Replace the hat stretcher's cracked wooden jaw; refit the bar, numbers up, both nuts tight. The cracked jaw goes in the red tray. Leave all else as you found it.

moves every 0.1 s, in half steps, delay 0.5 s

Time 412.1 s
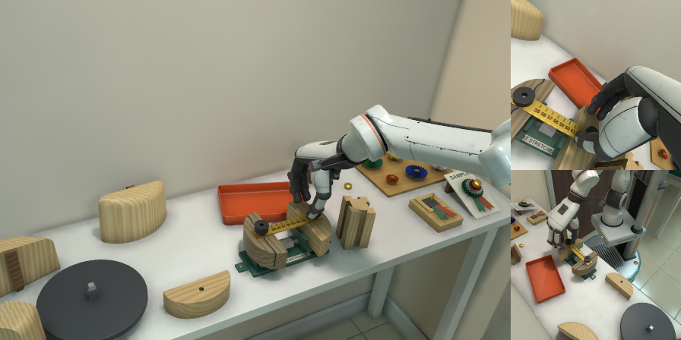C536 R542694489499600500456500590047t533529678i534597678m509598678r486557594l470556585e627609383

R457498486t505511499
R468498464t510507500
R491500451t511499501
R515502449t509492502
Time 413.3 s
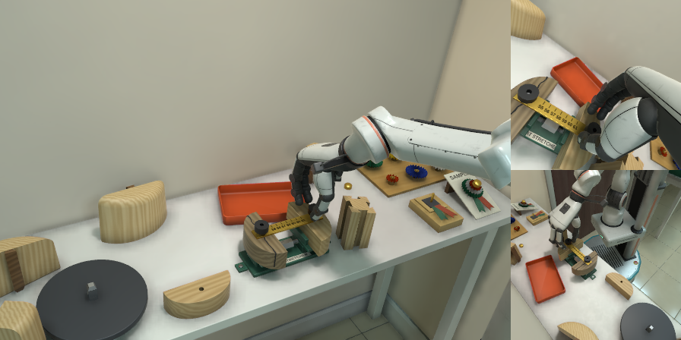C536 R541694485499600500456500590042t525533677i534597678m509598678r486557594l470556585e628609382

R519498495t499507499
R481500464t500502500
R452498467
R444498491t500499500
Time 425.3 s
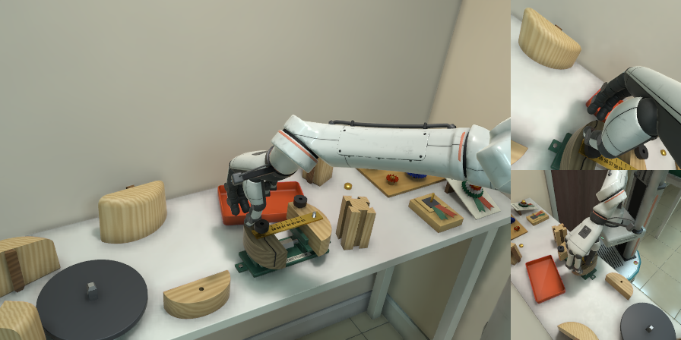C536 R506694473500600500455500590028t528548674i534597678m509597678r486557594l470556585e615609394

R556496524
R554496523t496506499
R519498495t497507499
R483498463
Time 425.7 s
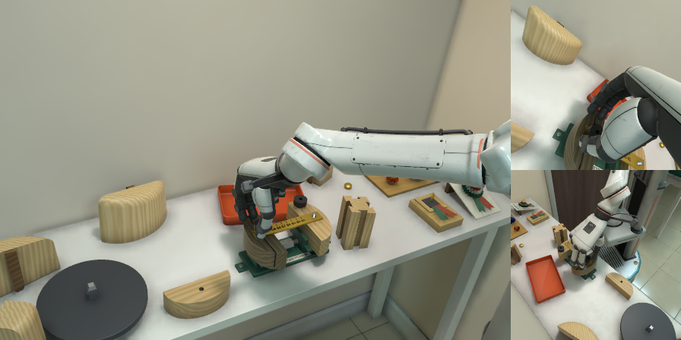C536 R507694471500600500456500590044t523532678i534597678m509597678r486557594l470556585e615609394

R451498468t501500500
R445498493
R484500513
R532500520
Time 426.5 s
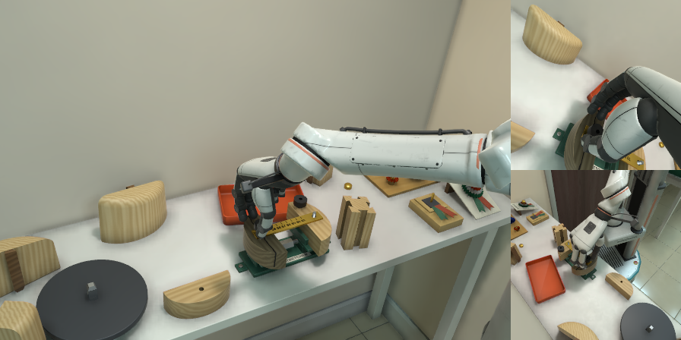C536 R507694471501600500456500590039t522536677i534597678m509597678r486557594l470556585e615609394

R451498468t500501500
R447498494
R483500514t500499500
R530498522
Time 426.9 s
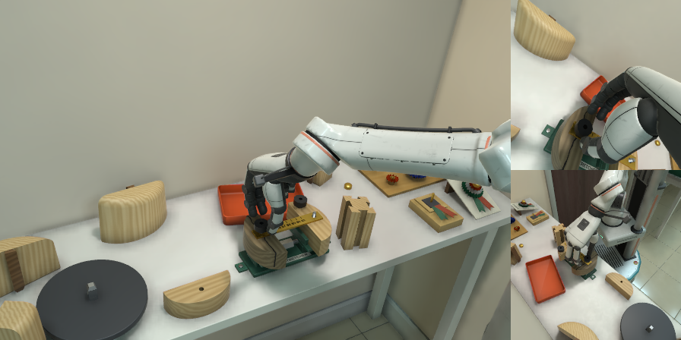C536 R516694475500600500456500590041t521535677i534597678m509597678r486557594l470556585e620608391

R557496526
R554498526t497504500
R520500496t499506499
R483500463
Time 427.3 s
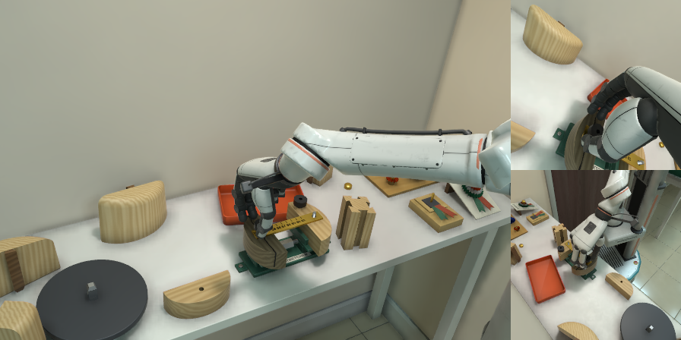C536 R507694470501600500456500590039t521536677i534597678m509597678r486557594l470556585e615609394

R454498468t500501500
R445498493t500499500
R483500514
R530498522
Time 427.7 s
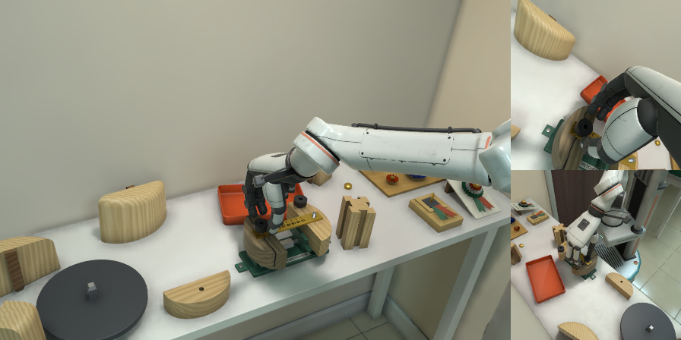C536 R516694475500600500456500590041t521535677i534597678m509597678r486557594l470556585e620608391

R558496527
R554498526
R517500496t499506500
R485498466t500503500
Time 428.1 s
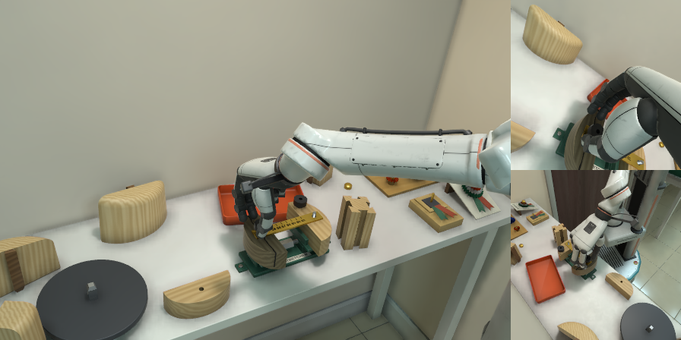C536 R507694470501600500456500590039t521536677i534597678m509597678r486557594l470556585e615609394

R482498468t500501500
Rt500499500
hold
Rt500503500i500496500m500497500
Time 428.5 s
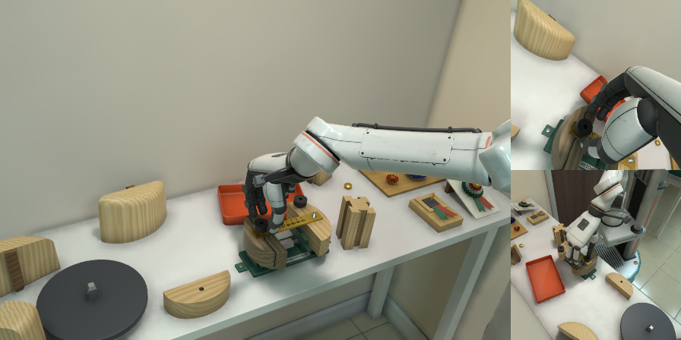C536 R516694475500600500456500590041t521535677i534597678m509597678r486557594l470556585e620608391

Rt500505500i500494500m500495500
Rt500505500i500494500m500495500
Rt500505500i500494500m500495500
Rt500504500i500494500m500495500
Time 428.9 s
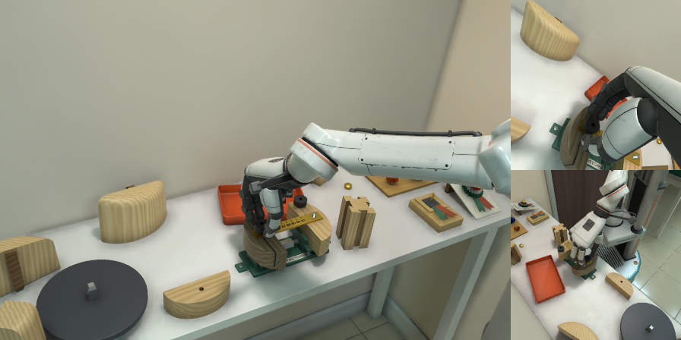C536 R513694470500600500456500590039t521536677i534597678m509597678r486557594l470556585e620608391

Rt500499500i500494500m500495500
Rt500499500i500498500m500495500
R500500500i500499499m500495500
Rt500503499i500497499m500499499
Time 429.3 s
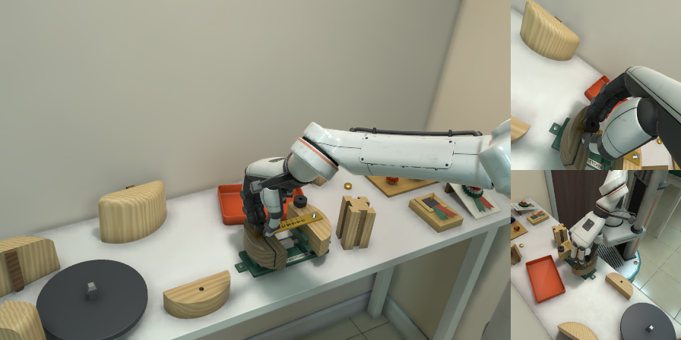C536 R513694470500600500456500590029t521541677i534591678m509592678r486557594l470556585e620608391

Rt501512497i499492498m500497498r500501498l500500498
Rt502519495i498489497m500494497r500500496l501500496
Rt502519495m500492497r500500496
Rt502519495i498490497r500500496l501501496
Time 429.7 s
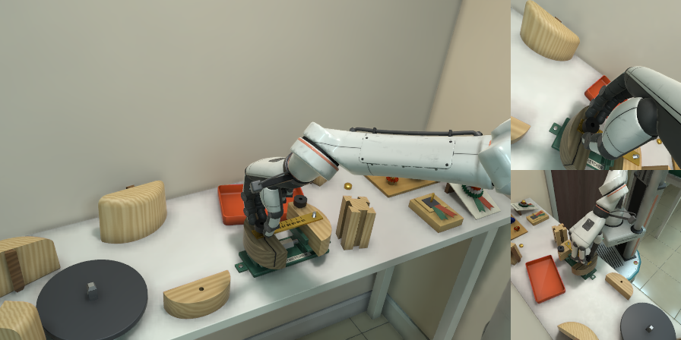C536 R513694470500600500456500590025t521540677i534587679m509586678r486557594l470556585e620608392

R502496499r500500496l501501496
R502492499t502519495i498489497m499492497r500500496
R503488500t503520494r499501496l500501497
R503486500r499501496l500501497
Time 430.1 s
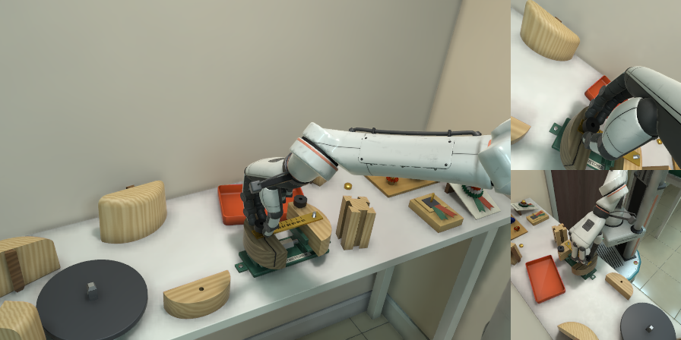C536 R513694470500600500456500590022t521542676i534586678m509586678r486557591l470556582e620608392

R503490500r500501496l500501497
Ri498488496m500491496r500501497l500501497
hold
Rt502521494i498487496r499502498l500501498
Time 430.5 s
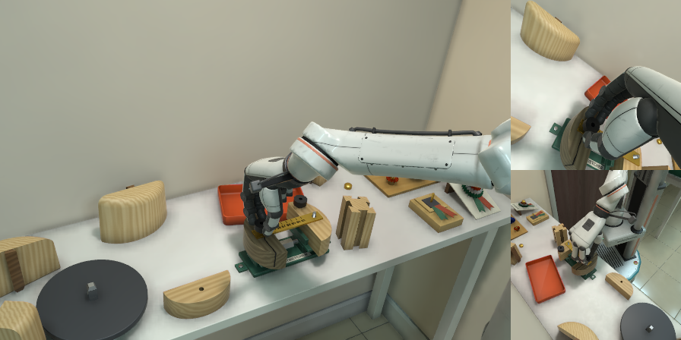C536 R513693470500600500456500590021t521542676i534586679m509585678r487557586l470557578e620608391

R502496499t502522494m500490496
R503484500r499502499
R508474501t503523493i497487495r500502499
R532480502
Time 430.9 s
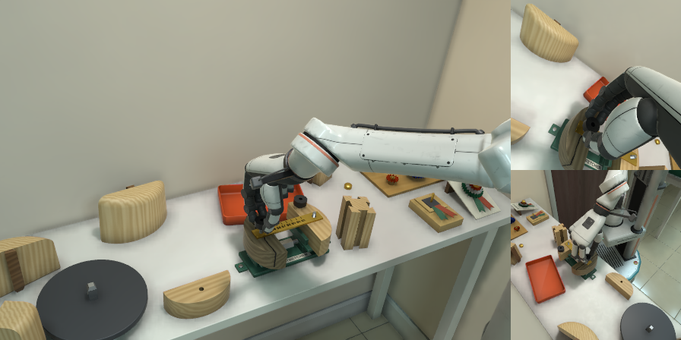C536 R513692470500600500456500590021t521543676i534586679m509585678r486558581l469558574e620608391

R558488505
R580496507t503524493
R594498509t503525492i497486495m499489495
R600500509
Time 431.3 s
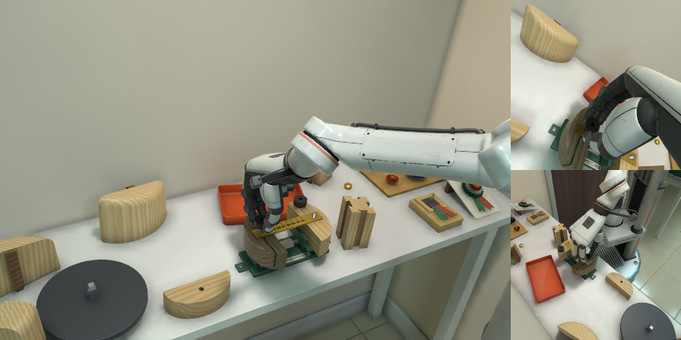C536 R513690470500600500456500590021t521543676i535585679m509585678r486560580l469559572e621608391

R594498509
R576502505
R555506504
R534514504
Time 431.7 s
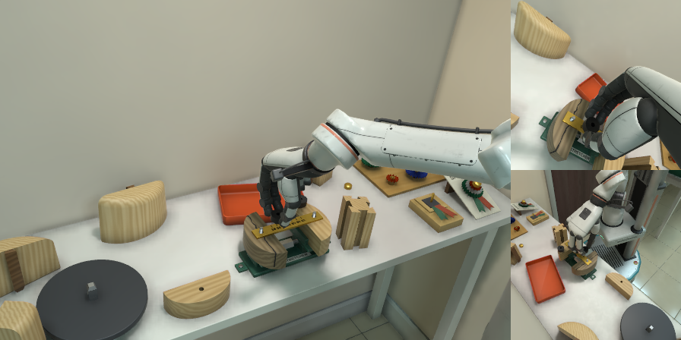C536 R526688471500600500455500590021t521543676i534585678m509585678r486561579l469559572e631609383

R517520502
R507522502
R503524500
R502524499
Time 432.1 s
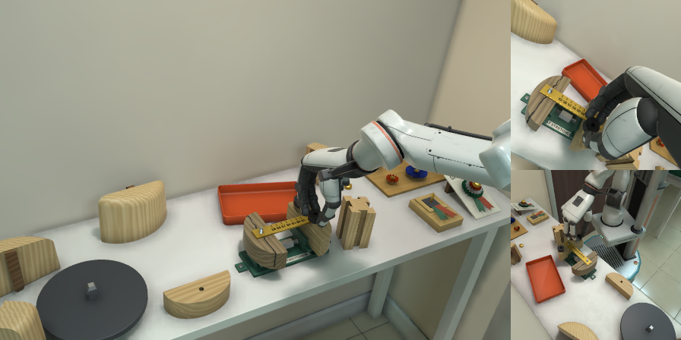C536 R544688473499600500455499590021t521543676i534585678m509585677r486561579l469559572e638612373

R502520499
R501512502
R501502502
hold
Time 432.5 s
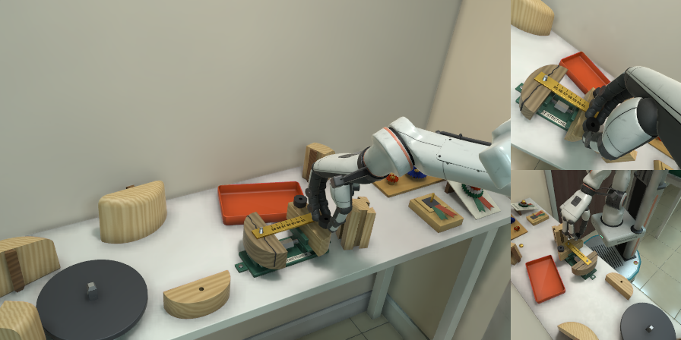C536 R548693473500600500456500590021t521543676i534585678m509585677r486561579l469559572e638612373

hold
hold
Rt503519495i498490497m500492497
Rt501506499i499496499m500497499
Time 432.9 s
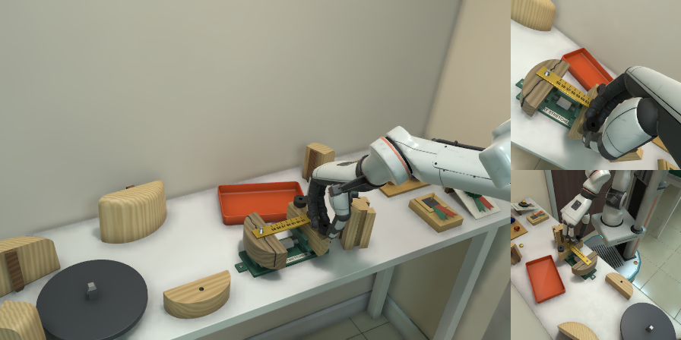C536 R548696473500600500456500590021t521543676i534585678m509585677r486561579l469559572e638612373

Rt500499500i500501500m500501500
Rt500499500i500501500m500501500
Rt500499500i500502500m500502500
Rt500498500i500502500m500502500
Rt500496500i500507500m500507500r500499502l500499502
Ri499507500m500507500
Rt501499500m500505500r500497508l501497507
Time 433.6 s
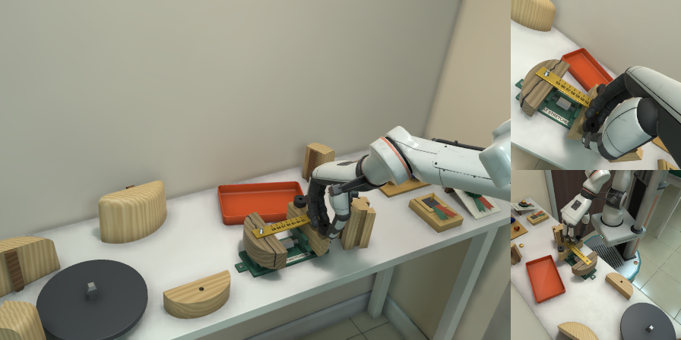C536 R548696473500600500456500590024t521541677i534586678m509586678r486561579l469559572e638612373

Rt501502500i500501500r500498506l501498505
R500496500l502497505
R500482500r500500503l501499506
R498468501t500499500i500501500m500501500
R477460506t500499500r500500503
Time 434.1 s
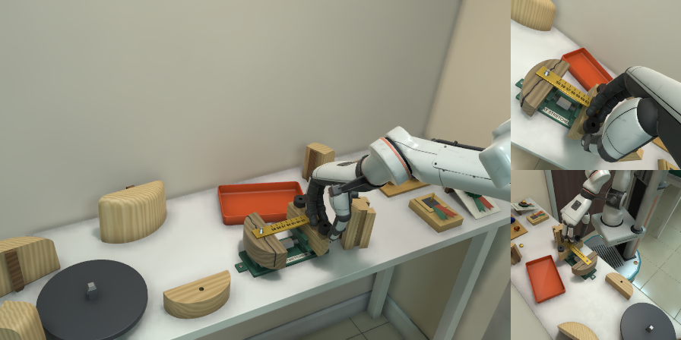C536 R548696473500600500456500590036t521537677i534594678m509594678r486560582l469558574e638612373

R450464512r500500503
R430478515r500500503l500500501
R424494518r500500503
R437500515r500499502
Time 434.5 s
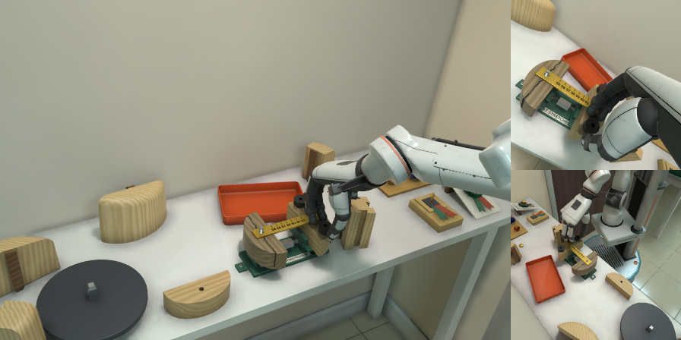C536 R547694473500600500456500590034t521539677i534594678m509594678r486558589l470555582e638612373

R459500510
R483498504
R497498500
hold
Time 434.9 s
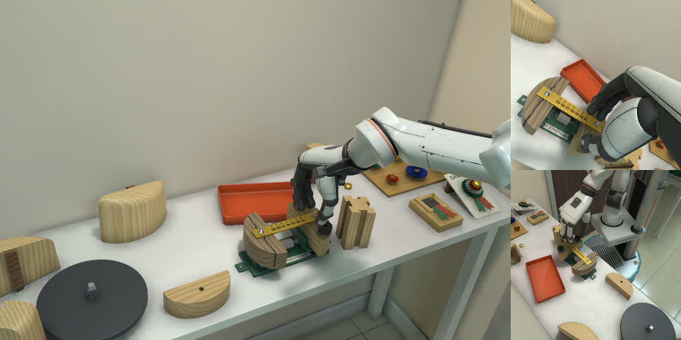C536 R536688476500600500456500590036t521538677i534595678m509595678r486558592l470555584e631609382

hold
R503514500
R501528502
R501538502
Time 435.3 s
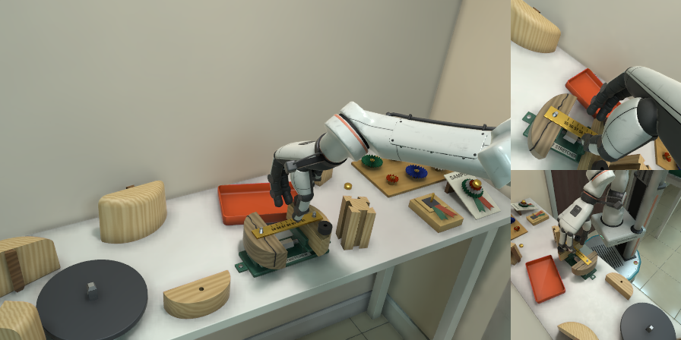C536 R528688478501600500456501590036t521538677i534595678m509595678r486557594l470555585e627609386

R500536500
R502536499
R502528499
R503516500
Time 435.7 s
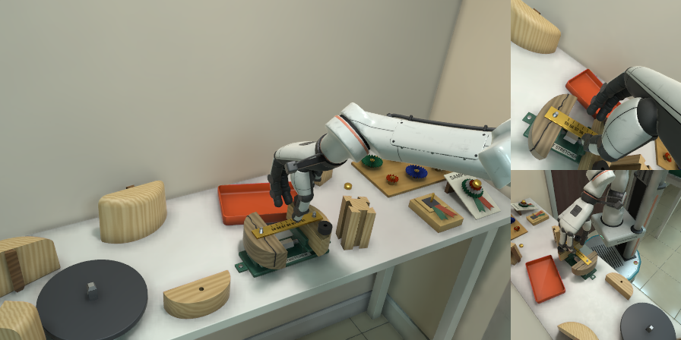C536 R528690478500600500456500590036t521538677i534595678m509595678r486557594l470555585e626609386

hold
hold
R502500499t500503500i500496500m500498500
Rt500505500i500494500m500495500
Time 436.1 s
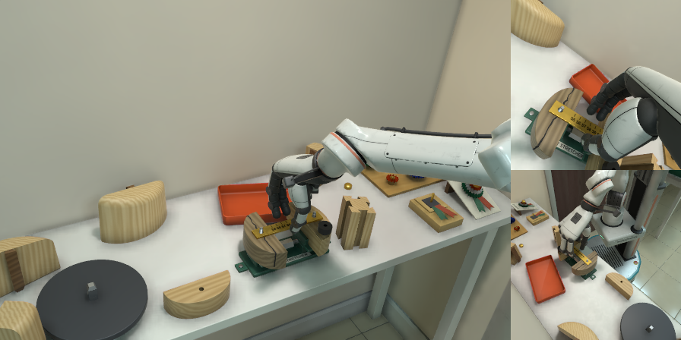C536 R528698478500600500456500590036t521538677i534595678m509595678r486557594l470555585e625609387

Rt500505500i500493500
Rt500505500i500493500m500495500
Rt500504500i500493500m500495500
Rt500500499i499498499m500495500
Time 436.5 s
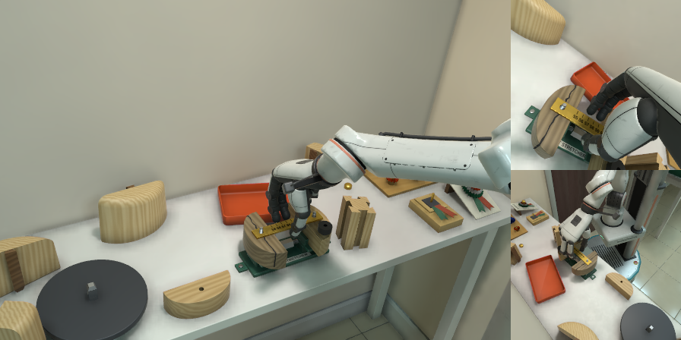C536 R528700478500600500456500590035t521538677i534594678m509595678r486557594l470555585e625609387

Rt500500499m500495500
Rt500506499i499495499m500500499r500500499
Rt501511498i500493499m500500499r500501497l501501497
Rt501514497i499492498m500498498r500500496l501501496
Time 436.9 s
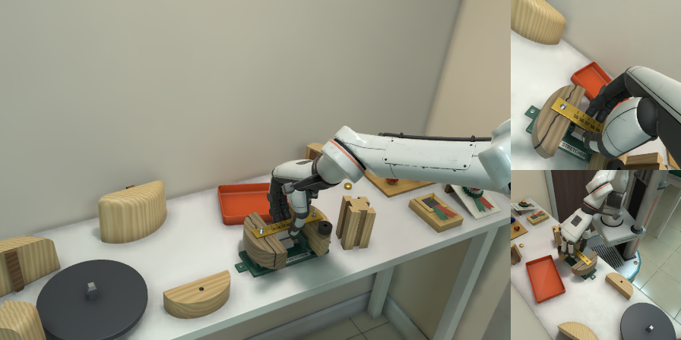C536 R528700478500600500456500590023t521543677i534587679m509588678r486557594l470555585e625609387

R503496500m500496499r500500496
R503482500r500500496l501501496
R502468499t501511497r500500496
R503458500501508502500r499500496l501501497
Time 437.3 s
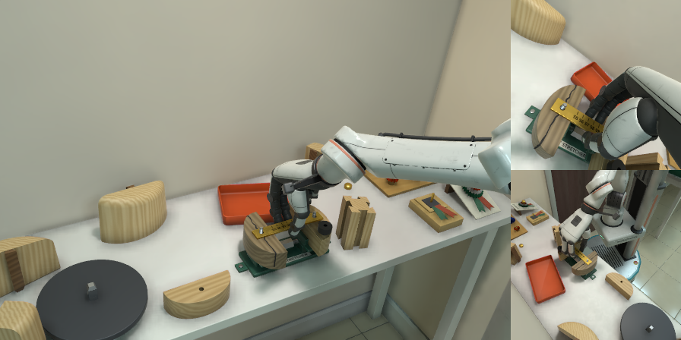C536 R528700478500600500456500590022t521543677i534586679m509587678r486557593l470555584e625609387

R507460502500516500500r499501496l500501497
R511470504500526500500
R512482506500534500500i499493498m499496498r500501496l500501497
R512490506500538500500
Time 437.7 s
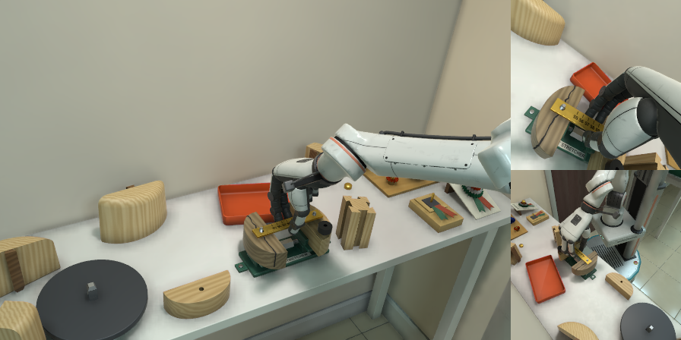C536 R528697478500600500456500590021t521544677i534586679m509587678r486557587l470557579e626609387

R513492507500538500500r500501497l500501497
R512496506499536498500
R512498506499538498500m500496498r499502499
R512500506502538499500
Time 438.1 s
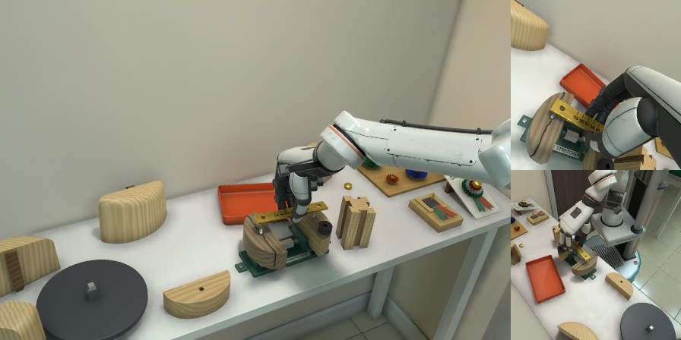C536 R529691478499600500473500596021t521544677i534586679m509587678r486558583l470558575e626609387

R512500506502538499500r499502499
R515500506499536498500
R515500506499536498500
R512498506499538498500
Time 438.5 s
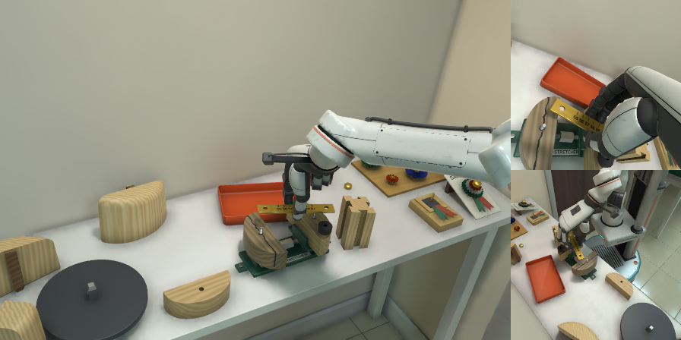C536 R532690480499600500501500600021t521544677i534586679m508587678r486559580l469559573e622608390

R512498506499538498500
R512500506499536498500
R515500506500536500500
R514500504500538500500
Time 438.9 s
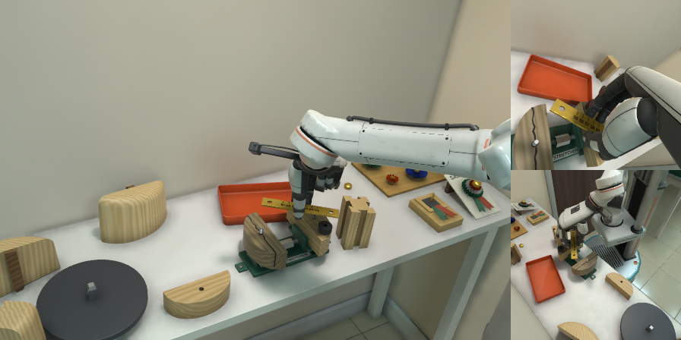C536 R535690481499600500529500596021t521544677i534586679m509587677r485560580l469559572e617608393

R512500506499538498500
R512500506499538498500
R513500507499538498500
R515500506499536498500
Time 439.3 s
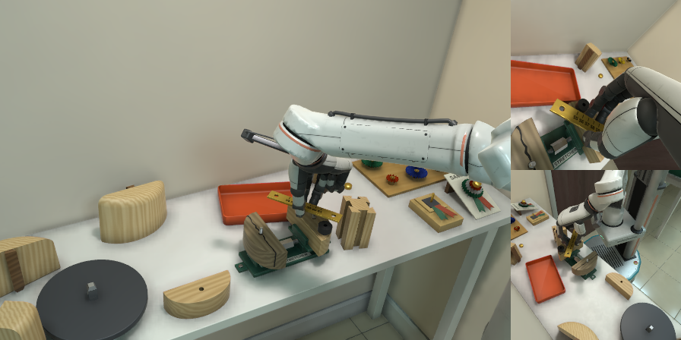C536 R537690482499600500554500584021t521544677i534586679m509587677r485560580l469559572e611609397

R512502506500534500500
R511508504500530500500
R508514504499522498500
R506520501499512498500
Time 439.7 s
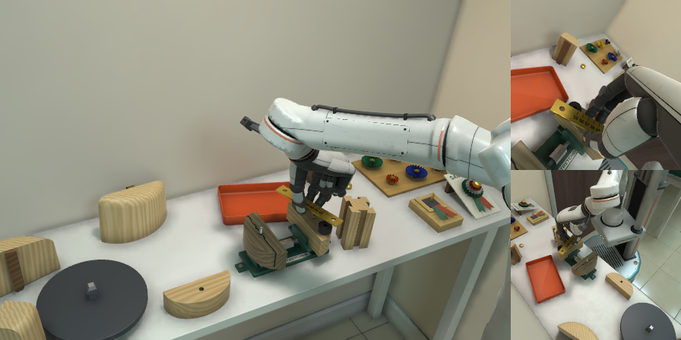C536 R540690484499600501576500564021t521544677i534586679m509587677r485560580l469559572e604611402

R503520500
R504512499
hold
hold
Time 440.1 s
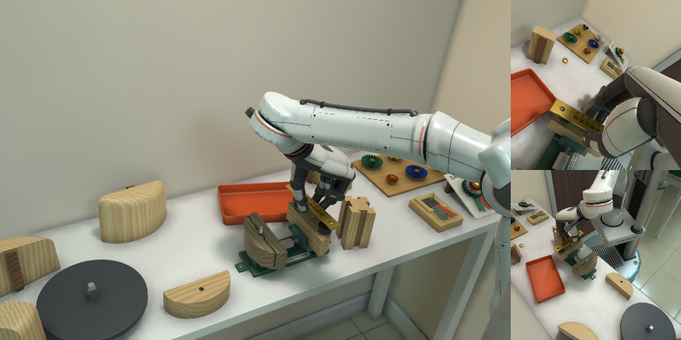C536 R542692485500600500589500546021t521544677i534586679m509587677r485560580l469559572e599612406

hold
R502500499t501506499i499497499m500498499
Rt500499500i500499500m500499500
Ri500501500m500501500
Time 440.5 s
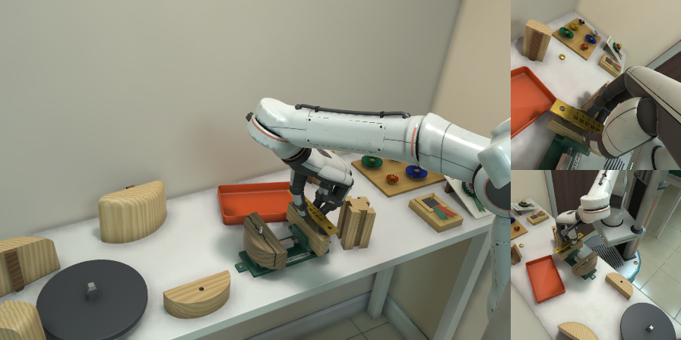C536 R542695485500600500590500545021t521544677i534586679m509587677r485560580l469559572e598613407

Rt500499500i500502500m500502500
Rt500499500i500503500m500503500
Rt500498500i500503500m500503500
Rt500496500i500503500m500503500
Rt501498500i500505500r501497504l500499502
Rt501500500r500497509l501497508
Rm500501501r501497509l500498505
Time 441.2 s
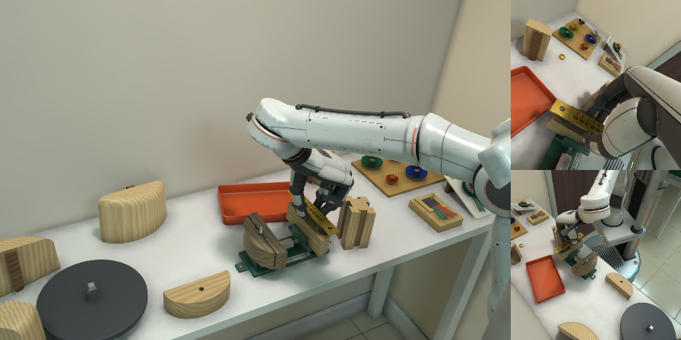C536 R542695485500600500590500545025t521541677i534588679m509589677r485560580l469559572e598613407

R502488499t500497500i500504500m500505501r500499504l502497505
R502472499t500491500i500509499m500511500r500500503l501498504
R487466493t500486500i500514500m500515500r500500503
R464472481t500484500i500516500m500516500
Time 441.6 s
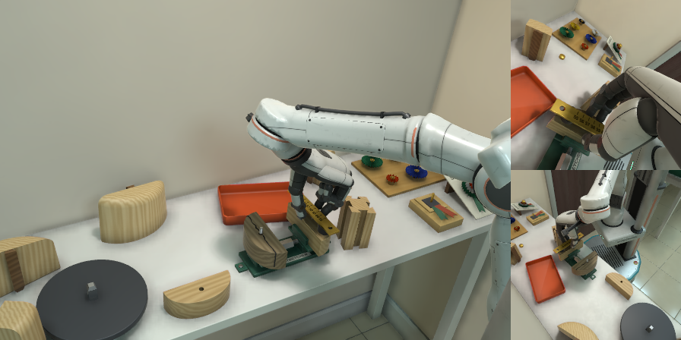C536 R542695485500600500590500545032t521539677i534593679m509592677r486558584l469557575e598613407

R438488468r500500503l500501502
R420500459
R411508454l500501502
R415510455500500503500
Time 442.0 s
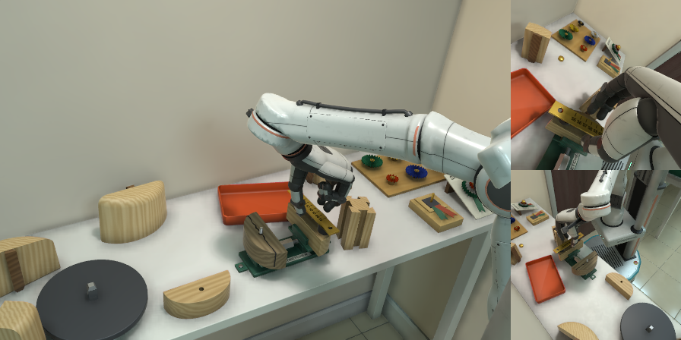C536 R541690484500600500590500544050t521531677i534603678m509603678r486557590l470554582e598613407

R427508461
R449504472
R472502484
hold
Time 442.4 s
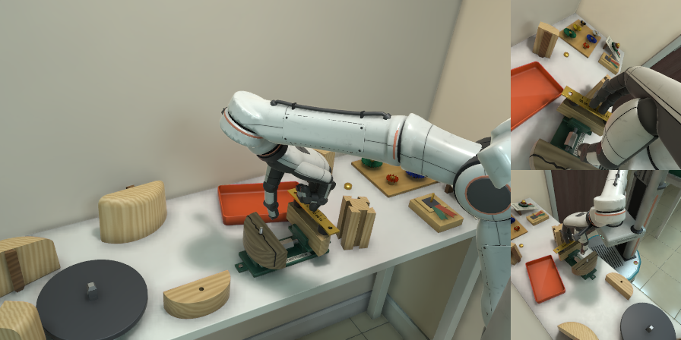C536 R525689476501600501590499544072t521520677i534613678m509613678r486557593l469555584e588616409

hold
R502498499
hold
hold
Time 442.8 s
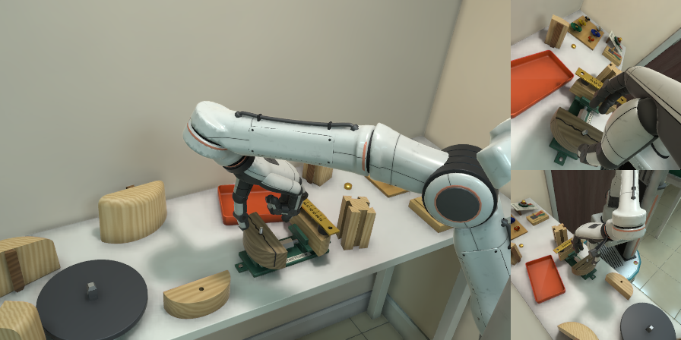C536 R513691470500600501590499544072t521520677i534613678m509613678r486557593l469556585e580620409

R502512499
R503526497
R503538497
R503540497500498500500
R504538499
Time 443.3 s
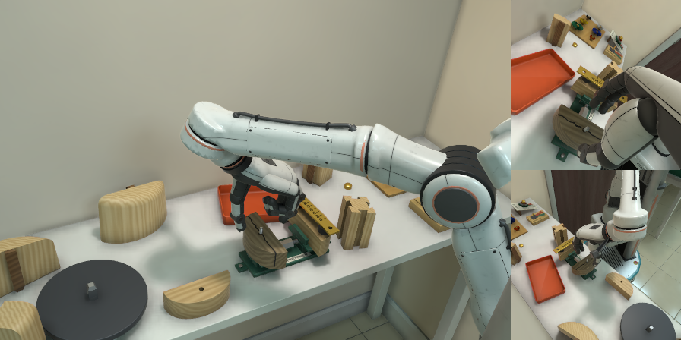C536 R512691470500600500590500544072t521520677i534613678m509613678r486557593l469556585e580620409

R503528497
R503516497
hold
hold
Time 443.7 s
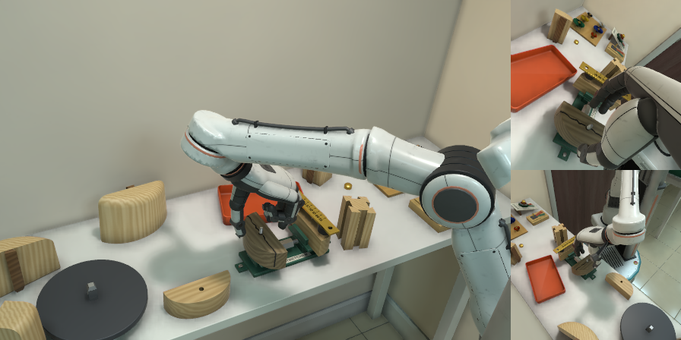C536 R513697470500600500590500544072t521520677i534613678m509613678r486557593l469556585e580620409

Rt500504500i500497500m500497500
Rt500506500i500494500m500495500
Rm500495500
Rt500505500i500494500m500495500
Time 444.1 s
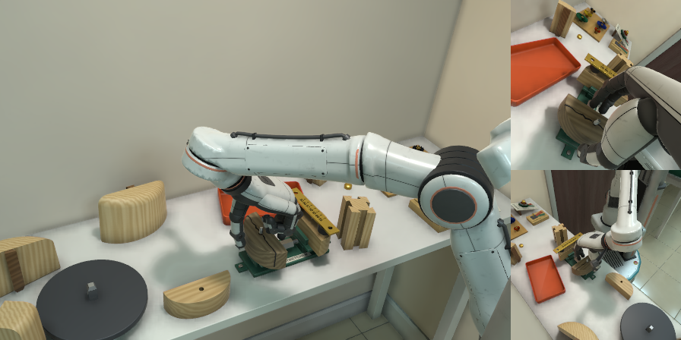C536 R513703469500600500589500545072t521520677i534613678m509613678r486557593l469556585e579620409

Rt500504500i500494500m500495500
Rt500504500i500494500m500495500
Rt500504500i500494500m500495500
Rt500500499i500499500m500495500
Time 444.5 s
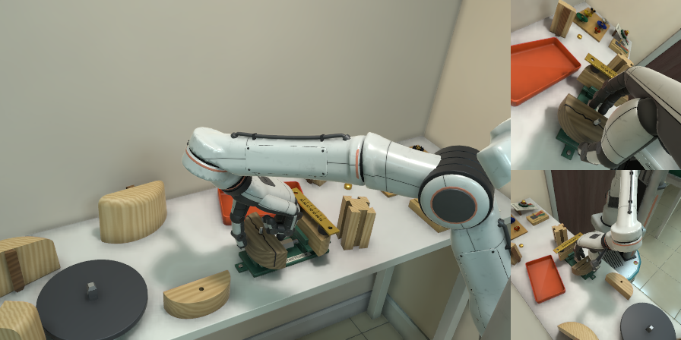C536 R513703469500600500589500545063t521524677i534608678m509609678r486557593l469556585e579620409

Rt500501499i499498499m500499499
Rt501511498i499494498m500496498r500501498l501500498
Rt502521497i499489498m500492498r500500496l501501496
Rt502527495i499487498m500489497r500500496
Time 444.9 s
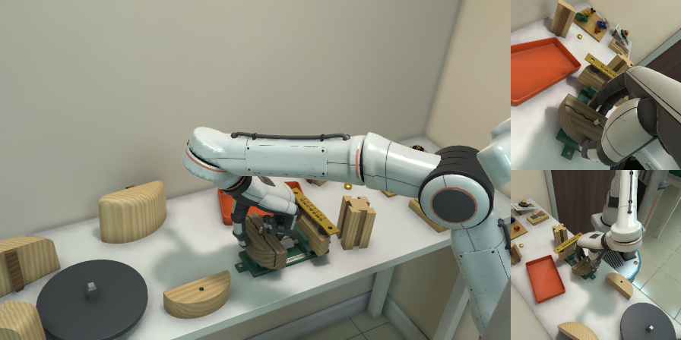C536 R513703469500600500589500545053t521528677i534602679m509603678r486557593l469556585e579620409

R503494500r500500496l501501496
R503480500t502526494i498485497m499488496r500500496l501501497
R502460499r500501496l501501497
R502442499r500501496l500501497
R502432499
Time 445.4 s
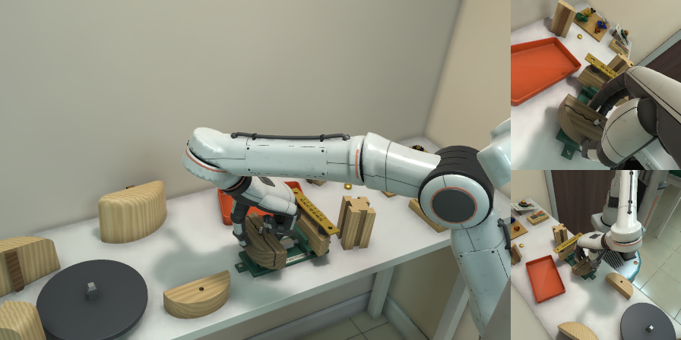C536 R513703469500600500589500545050t521529676i534601678m509601678r486557591l470556582e579620409

R502428499r499501496l500501497
R503430500
R504436515500492500500r499501497l500501497
R504448530500482500500
